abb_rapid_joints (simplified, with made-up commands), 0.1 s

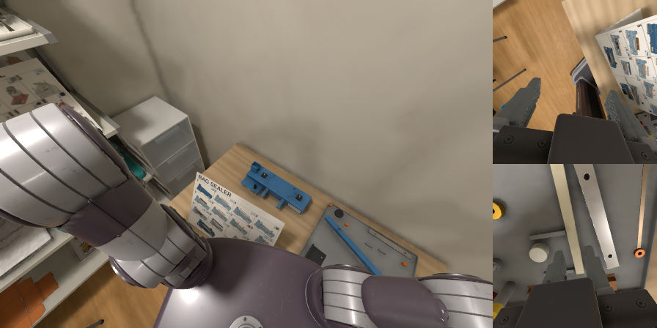R joints 89 43 42 108 0 -14 -64, 66 -427 58, 0 0 -100, -42 -91 0, 29. L joints 63 -9 14 128 0 47 -35, 171 410 391, 0 1 -100, 48 -88 0, 94. Torso joints 797. Base. Camera 12 15 905, 59 14 -80, 22 -97 0
T_ROB_R: MoveAbsJ [88.7,43.4,42.5,108.4,0.0,-14.4,-63.8], v10, fine, tool0;
T_ROB_R: g_MoveTo 29.2;
T_ROB_L: MoveAbsJ [63.4,-8.8,13.8,127.6,0.0,47.0,-34.8], v10, fine, tool0;
T_ROB_L: g_MoveTo 94.0;
Set_torso [796.8];
Set_base [0.0,0.0,0.0];

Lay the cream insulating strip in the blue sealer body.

T_ROB_R: MoveAbsJ [88.6,43.4,42.5,108.4,-0.3,-14.3,-63.4], v10, fine, tool0;
